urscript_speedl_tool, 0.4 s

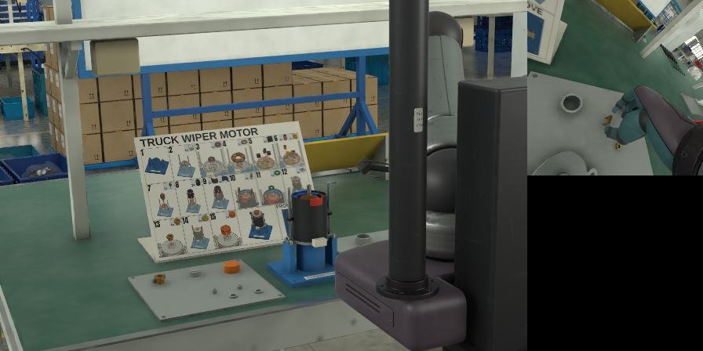R 300 624 1975, 0 100 2, 7 -2 100, 17, tips 15 24 125, 15 69 126, 6 43 74, -10 41 66, -21 39 60. Base. Camera 662, -1 24 97, 100 3 0

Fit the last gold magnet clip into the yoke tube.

speedl(in_tool([0.001, 0.000, 0.012, 0.00, 0.00, 0.00]), a=5)
rq_move(210)
set_thumb([0.000, 0.000, 0.000])
set_index([0.000, 0.000, 0.000])
set_middle([0.000, 0.000, 0.000])
set_ring([0.000, 0.000, 0.000])
set_little([0.000, 0.000, 0.000])
set_base([0.000, 0.000, 0.000])
